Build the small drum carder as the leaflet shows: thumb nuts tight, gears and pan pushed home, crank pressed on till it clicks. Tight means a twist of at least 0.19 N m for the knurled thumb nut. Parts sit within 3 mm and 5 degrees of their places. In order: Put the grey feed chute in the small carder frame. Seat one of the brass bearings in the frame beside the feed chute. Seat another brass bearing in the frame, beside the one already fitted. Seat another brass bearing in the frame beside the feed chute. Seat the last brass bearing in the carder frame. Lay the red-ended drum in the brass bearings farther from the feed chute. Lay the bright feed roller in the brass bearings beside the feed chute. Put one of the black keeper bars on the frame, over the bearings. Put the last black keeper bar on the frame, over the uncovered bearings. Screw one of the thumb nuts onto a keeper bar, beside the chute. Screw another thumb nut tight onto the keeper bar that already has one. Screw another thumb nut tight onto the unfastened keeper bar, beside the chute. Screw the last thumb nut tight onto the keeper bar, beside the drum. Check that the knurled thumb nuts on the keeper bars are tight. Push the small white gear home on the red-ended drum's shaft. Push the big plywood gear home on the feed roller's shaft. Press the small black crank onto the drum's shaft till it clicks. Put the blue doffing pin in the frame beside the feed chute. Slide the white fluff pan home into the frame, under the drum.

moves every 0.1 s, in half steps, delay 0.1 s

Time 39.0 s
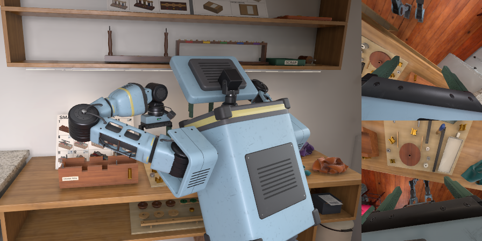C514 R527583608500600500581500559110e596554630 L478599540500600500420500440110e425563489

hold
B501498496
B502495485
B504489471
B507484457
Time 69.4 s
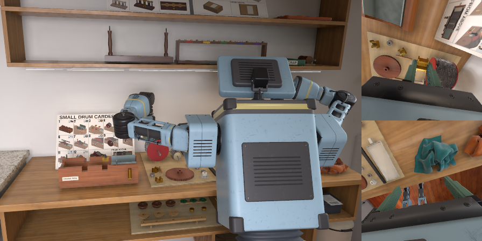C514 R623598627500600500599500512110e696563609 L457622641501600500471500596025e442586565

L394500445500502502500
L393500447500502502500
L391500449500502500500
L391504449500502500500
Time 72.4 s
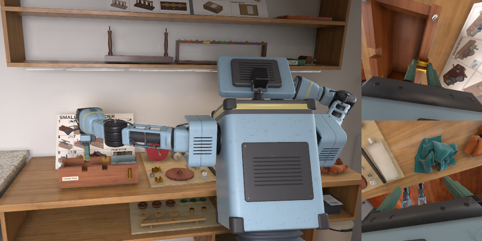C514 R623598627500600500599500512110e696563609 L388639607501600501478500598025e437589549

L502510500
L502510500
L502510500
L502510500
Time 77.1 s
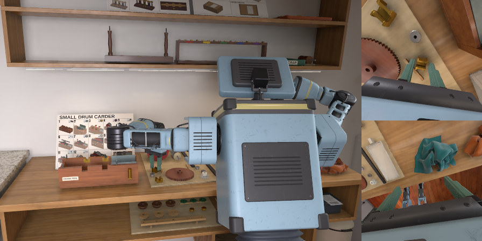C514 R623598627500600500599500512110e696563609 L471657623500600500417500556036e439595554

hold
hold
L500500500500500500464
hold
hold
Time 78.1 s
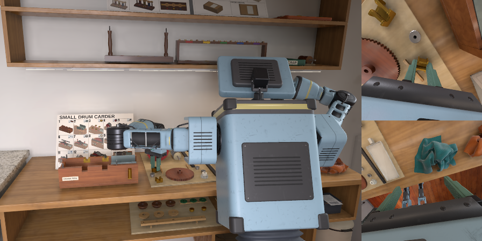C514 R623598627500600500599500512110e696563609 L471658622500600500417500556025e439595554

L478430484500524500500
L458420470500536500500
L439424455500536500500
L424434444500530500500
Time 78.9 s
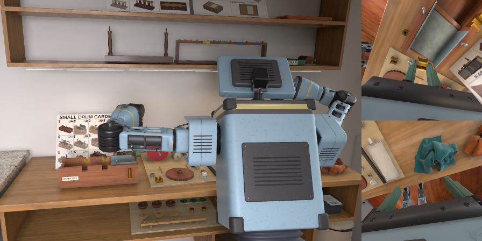C514 R623598627500600500599500512110e696563609 L446630604500600501448500585025e436588531

L403470439498528500500e505498446
L403482439500526502500e509502451
L409504440500522502500e508506453
L424522444500518500500
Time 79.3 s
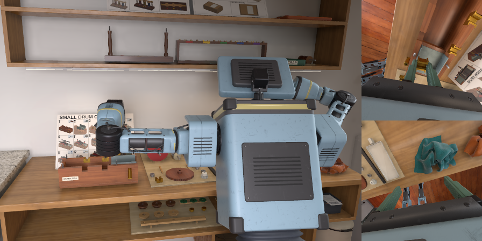C514 R623598627500600500599500512110e696563609 L428625592501600501464499593025e438587518

L450532463500516500500
L473538479500514502500
L491524494500508502500
L498512500
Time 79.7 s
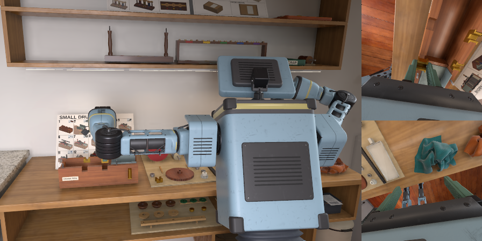C514 R623598627500600500599500512110e696563609 L416632583501600501477500597025e439587511

hold
L500502500
L500502500
hold
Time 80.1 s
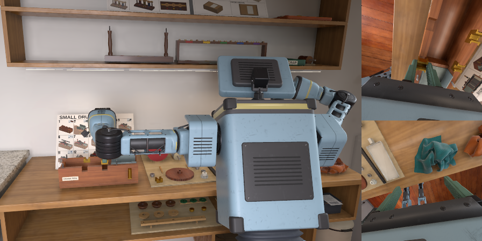C514 R623598627500600500599500512110e696563609 L415633583501600501477500597025e439587511

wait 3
L500502500500502500500
L500506500
L500510500500502500500
L500510500
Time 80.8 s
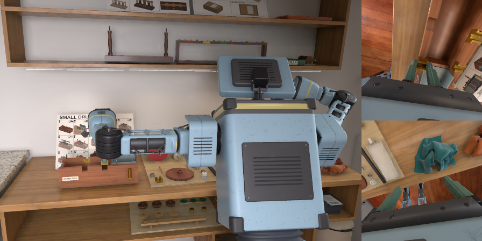C514 R623598627500600500599500512110e696563609 L415634583501600501478500598025e439587511

L500510500
L500510500
L500510500
L500510500
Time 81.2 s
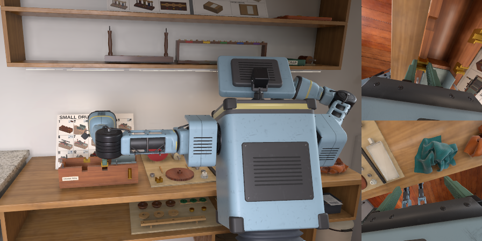C514 R623598627500600500599500512110e696563609 L415636583501600500478500598025e439587511

L500510500
L500510500
L500508500
L500508500
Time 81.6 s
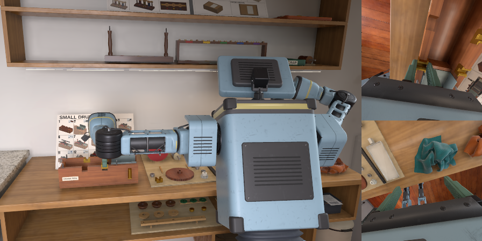C514 R623598627500600500599500512110e696563609 L415639583501600501478500598025e439587511

L500510500
L500510500
L500510500
L500510500
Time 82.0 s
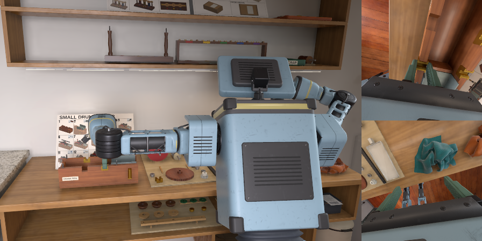C514 R623598627500600500599500512110e696563609 L415641583501600501478500598025e439587511

L500510500
L500500500
hold
hold
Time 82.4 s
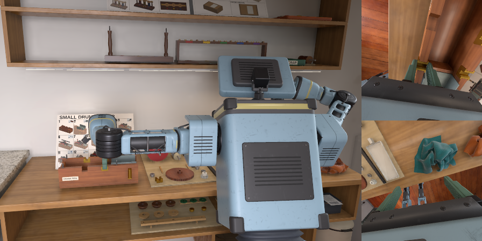C514 R623598627500600500599500512110e696563609 L415641583500600501478499598025e439587511

hold
hold
hold
L500500500500500500515
L500500500500500500511
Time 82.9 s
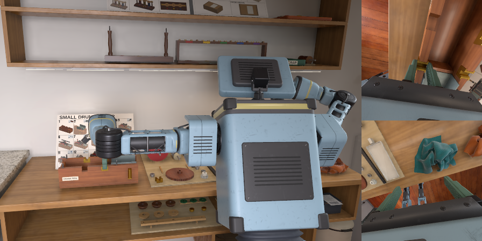C514 R623598627500600500599500512110e696563609 L415641583501600501478500598025e439587511

hold
hold
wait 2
L500478500
L504456501
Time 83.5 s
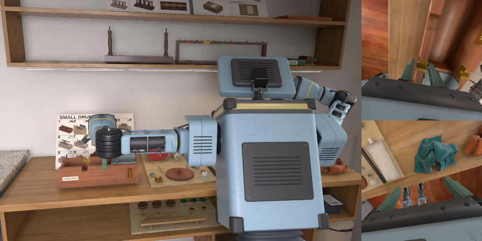C514 R623598627500600500599500512110e696563609 L415641583501600501478500598036e439587511

L524446502500496500500
L550448507500492500500
L579458512500490500500
L601474513498488500500
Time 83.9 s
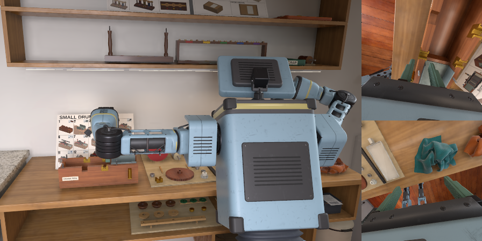C514 R623598627500600500599500512110e696563609 L421631584500600501476499597036e439587510

L614492512498490500500e497506508
L616508512500492500500
L613522514500492498500
L609536513498492498500
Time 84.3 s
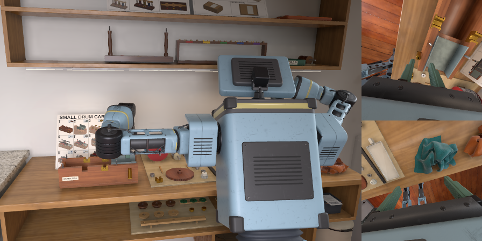C514 R623597627500600501599500512110e696562609 L444628587499600501468499595036e439587511

L605548512500494498500
L597562513500494498500
L583570512500494498500
L567570512500494498500
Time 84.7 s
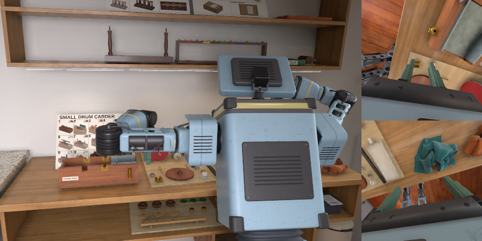C514 R623598627500600500599500512110e696562609 L467638590499600500463500593036e437587519

L547560508500494498500
L528546505500494498500
L512526502500496500500
L504510501500498500500
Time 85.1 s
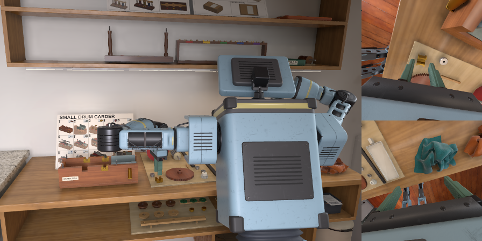C514 R623598627500600500599500512110e696562609 L477650592500600500459500591036e436588528

hold
hold
L500500500
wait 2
L500514500
L500528500
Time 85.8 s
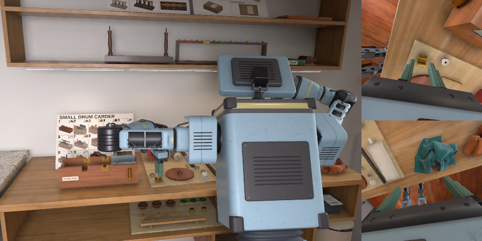C514 R623598627500600500599500512110e696562609 L478652592500600500458500591036e436589528

L500534500
L500530500
L500518500
L500506500
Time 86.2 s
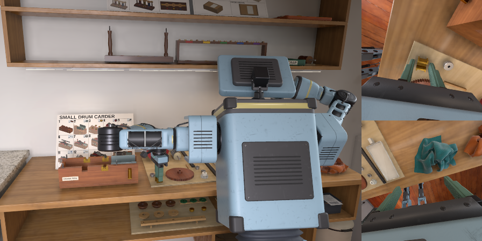C514 R623598627500600500599500512110e696562609 L478659592500600500458500591036e436589530

hold
L500500500500500500464
hold
hold
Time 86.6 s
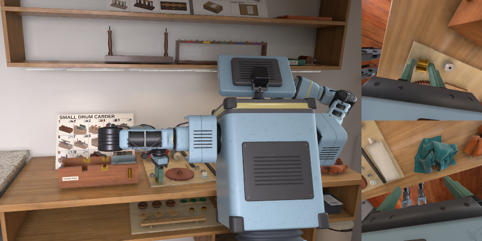C514 R623598627500600500599500512110e696562609 L478660592500600500458500591031e436590530

hold
hold
hold
L500478500500502500500
L496452499
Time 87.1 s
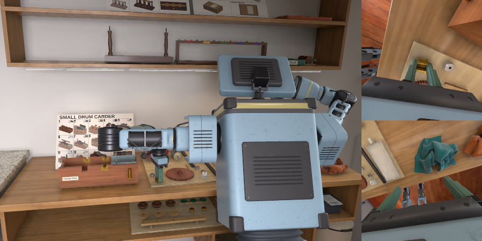C514 R623598627500600500599500512110e696562609 L478660592500600500458500591025e436590530

L480430497500504500500
L465416494500506500500e504492466
L444410492500506500500e506496456
L431414490500506500500e506498454
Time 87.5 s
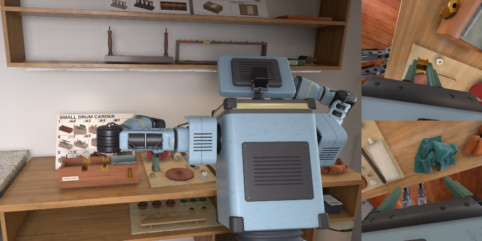C514 R623598627500600500599500512110e696562609 L472643591500600500461500592025e436588524

L417422488500506500500
L407436486498506500500
L401452485498508500500
L393464484500508502500
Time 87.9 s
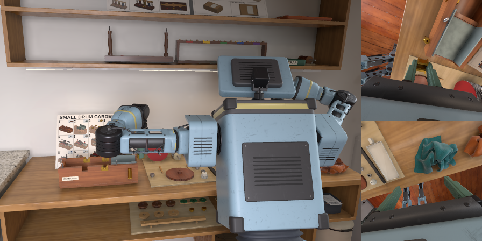C514 R623598627500600500599500512110e696563609 L454627588501600500466500594025e438587515

L389476483500506502500e505502483
L387488483500506502500e502508488
L385498484500508502500
L385506484500508502500
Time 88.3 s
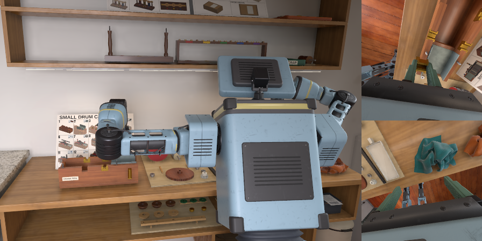C514 R623597627500600501599500512110e696563609 L430622584502600500471500596025e439587511

L385516484500506502500
L387520484502506502500
L397528486
L409534486499504504500
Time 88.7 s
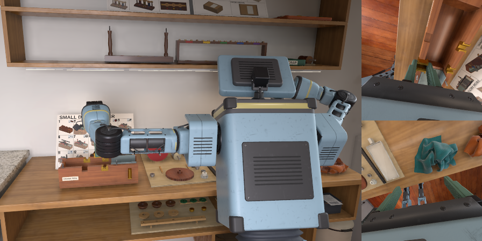C514 R623598627500600500599500512110e696562609 L405626580502600501476500597025e439586512

L436534493
L464534496500502502500
L484524499
L496512501
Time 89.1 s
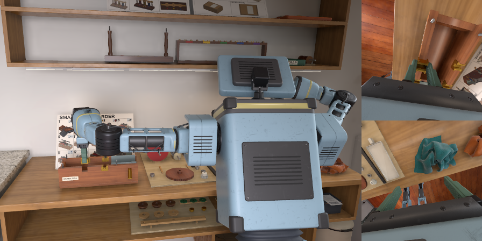C514 R623598627500600500599500512110e696562609 L394632578502600501478500598025e438586516

L500506500
L500504500
L500502500
hold
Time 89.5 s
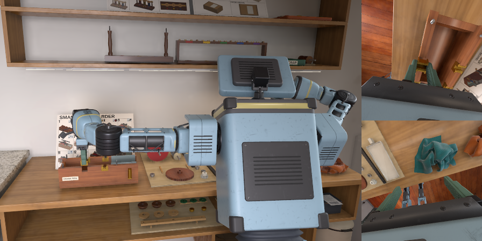C514 R623598627500600500599500512110e696562609 L393634578501600501478499598025e438586516

hold
L500500500
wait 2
L500502500
L500506500500500502500
L500510500
